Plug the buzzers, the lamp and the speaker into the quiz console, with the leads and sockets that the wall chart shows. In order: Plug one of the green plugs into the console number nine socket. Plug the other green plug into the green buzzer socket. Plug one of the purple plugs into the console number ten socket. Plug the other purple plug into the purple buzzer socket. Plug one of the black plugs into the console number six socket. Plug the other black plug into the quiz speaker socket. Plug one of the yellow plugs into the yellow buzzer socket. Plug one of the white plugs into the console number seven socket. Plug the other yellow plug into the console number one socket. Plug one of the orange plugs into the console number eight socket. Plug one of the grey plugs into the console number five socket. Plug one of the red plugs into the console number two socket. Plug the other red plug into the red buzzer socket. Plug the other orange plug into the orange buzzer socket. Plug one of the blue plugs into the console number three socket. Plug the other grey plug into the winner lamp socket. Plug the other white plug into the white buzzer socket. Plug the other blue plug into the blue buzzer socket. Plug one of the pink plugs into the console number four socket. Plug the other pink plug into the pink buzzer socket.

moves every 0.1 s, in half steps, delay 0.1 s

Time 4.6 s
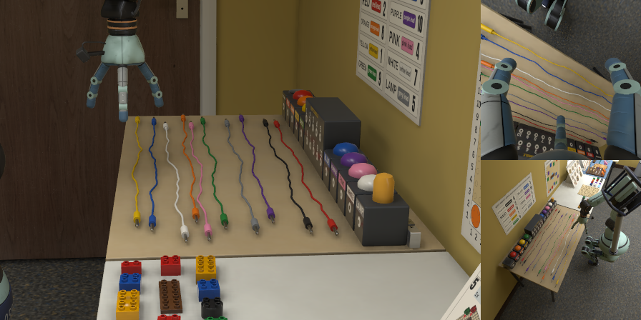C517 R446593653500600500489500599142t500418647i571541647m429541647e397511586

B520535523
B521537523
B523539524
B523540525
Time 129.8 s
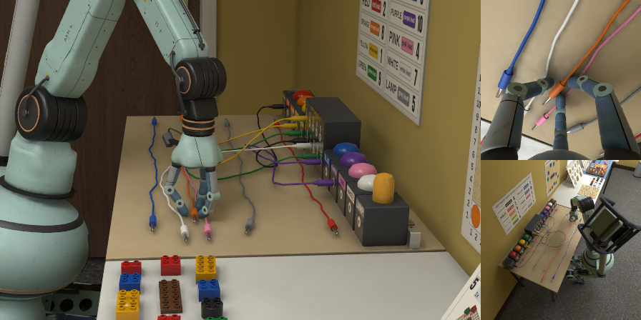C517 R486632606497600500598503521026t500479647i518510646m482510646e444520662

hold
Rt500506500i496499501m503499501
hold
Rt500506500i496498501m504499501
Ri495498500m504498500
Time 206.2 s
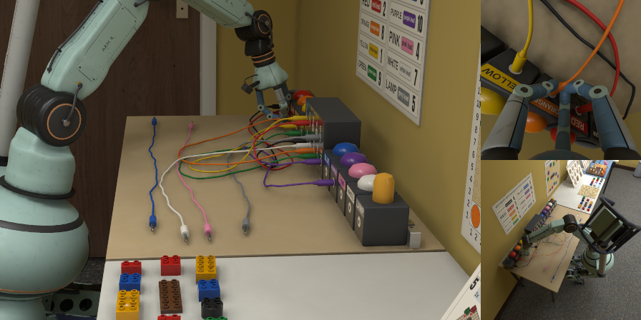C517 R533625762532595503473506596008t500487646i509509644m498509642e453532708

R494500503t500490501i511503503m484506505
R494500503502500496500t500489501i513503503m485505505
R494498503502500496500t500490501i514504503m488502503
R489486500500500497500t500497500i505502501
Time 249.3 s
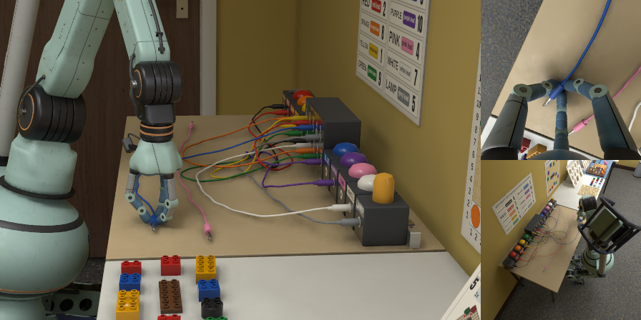C517 R468632596497600500598503520010t500486646i510508644m491508643e440518659

Ri472480474m524481477
hold
hold
R510492507
R518478513500498500500
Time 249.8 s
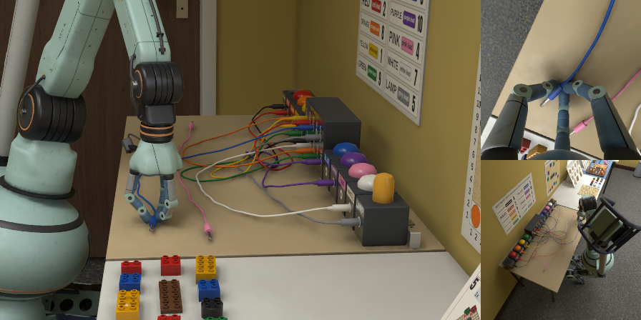C517 R468632596496600500598503520006t500487645i507508643m496509642e440518659

R526464519500488500500t500527483i475481477m520482480
R532458525501476499500t500521488i480485484m515485487
R538458531501468499500i481485485m514486488
R542460535501462499500
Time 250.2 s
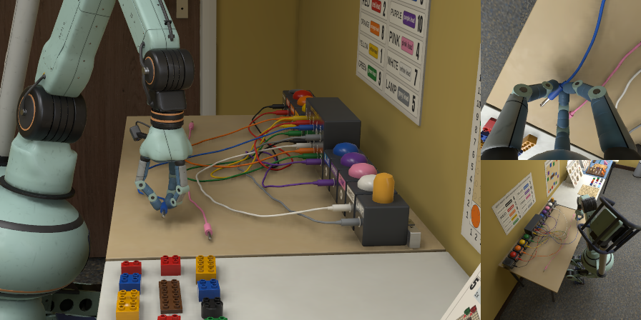C517 R473626600497600500596503529007t500487645i507508643m496509642e438517663

R546466539501462499500
R549474542503462500500
R550482544503462500500
R550488544501462499500
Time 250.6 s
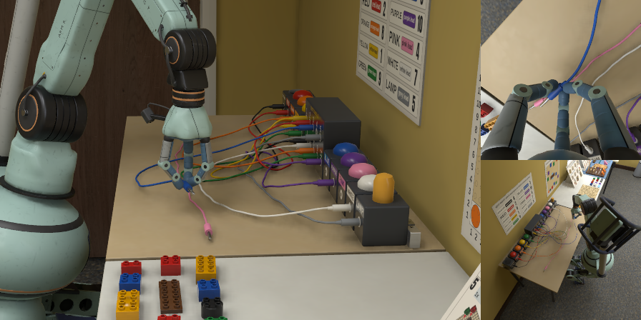C517 R483618609497600500584503555007t500487646i507508644m496509642e437516669

R549492545503462497500
R550496546503462497500
R551496545501462499500t500523487i479484483m516485486
R553496546501462499500t500522488i481485485m514486488
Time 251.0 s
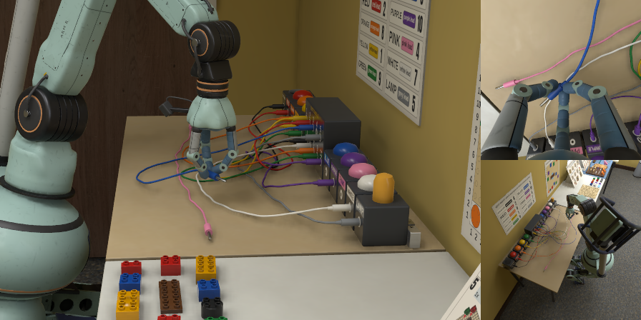C517 R494616618498600500565501576007t500487646i507508644m496509642e438516671

R551496548501462499500
R550496546501464499500t500523486i479484483m516484486
R551496545501464499500t500523487i480484484m516485487
R551496545501462499500t500522487m515485487
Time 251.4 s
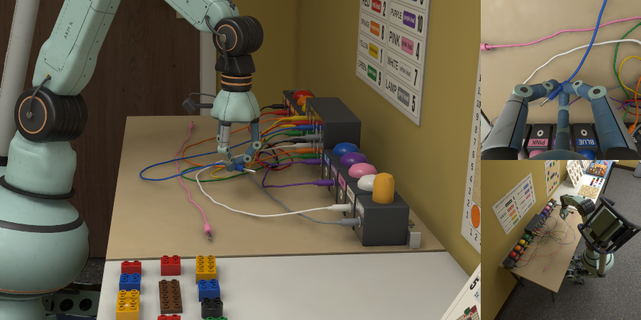C517 R505615629498600500540501591007t500487646i507508644m495509642e441517672

R550498544501462499500
R551500542501462499500
R554508542501462499500
R553514538501462499500
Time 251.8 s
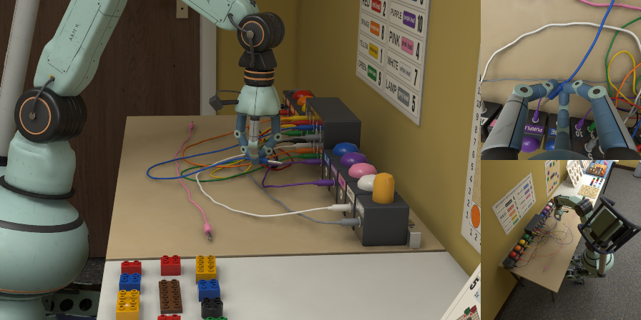C517 R516615638498600500512500599007t500487646i507508644m496509642e445519673

R556520535501462499500
R554524531500462497500
R549526525500468497500t500524486i478484482m517484485
R541524519501474499500t500526484i475482479m520483482
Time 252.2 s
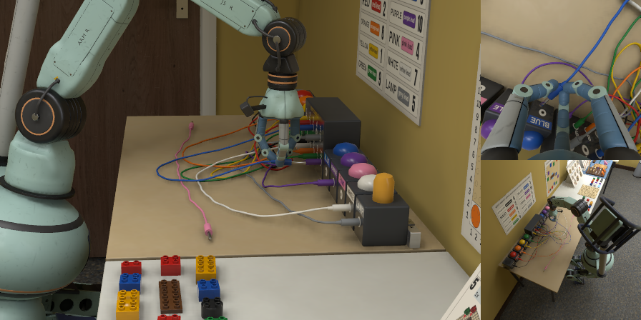C517 R528619646499600500484500599007t500487646i507508644m496509642e453524672

R532522513501484499500i476482480m519483483
R524518508t500522487i480484484m515485487
R513510505
hold
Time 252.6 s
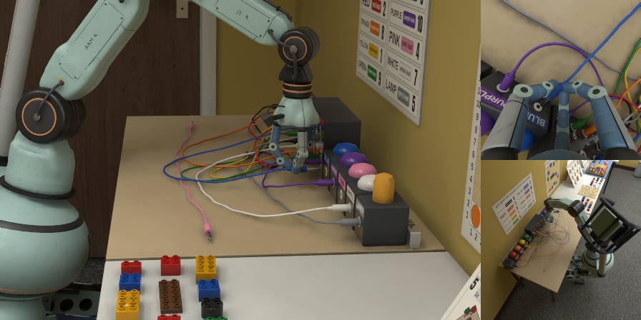C517 R535624649499600500471500596007t500487646i507508644m496509642e459528672

hold
hold
R504504499
R511506500500498500500
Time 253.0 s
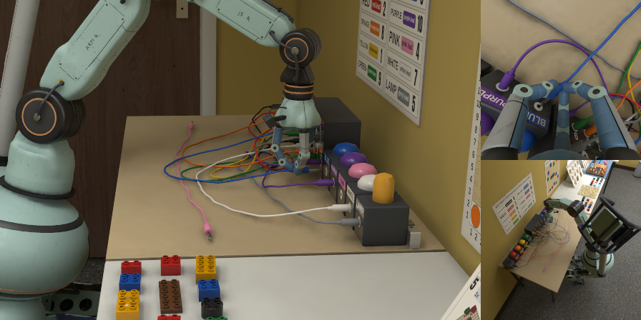C517 R536624649500600500472500596007t500487646i507508644m496509642e459528672

R517506500
R517502500
hold
hold
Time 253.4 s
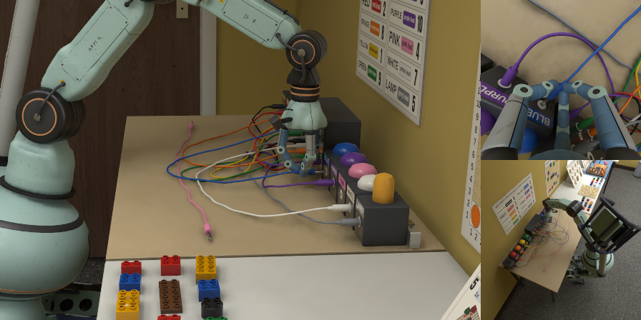C517 R539625649499600500471500596007t500487646i507508644m496509642e462530671

hold
R508500500
R516500502
R518500502499500499500
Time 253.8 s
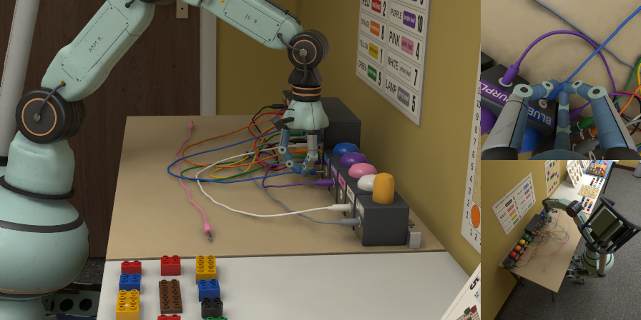C517 R540625650499600500471500596007t500487646i507508644m496509642e463531671

R518500502500500494500t500524486i478483482m516484485
R518500502502500484500t500526483i475482478m519482481
R517500500502500476500t500529481i472480474m522481478
R518498502502500470500t500530480i470479472m522480477
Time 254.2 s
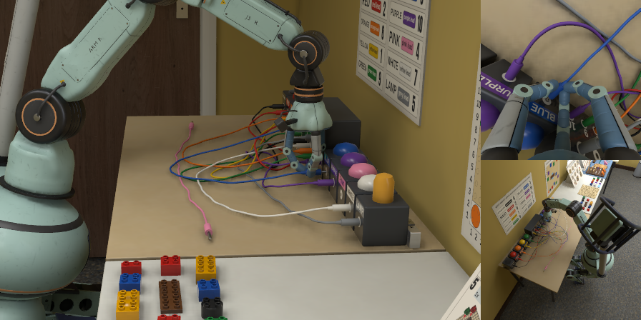C517 R543625650506600501471501596007t500487646i508509644m497509642e463531671

R521500502504500469500m523480476
R525500503502500473500
R518500502500500477500
R507500502500500486500
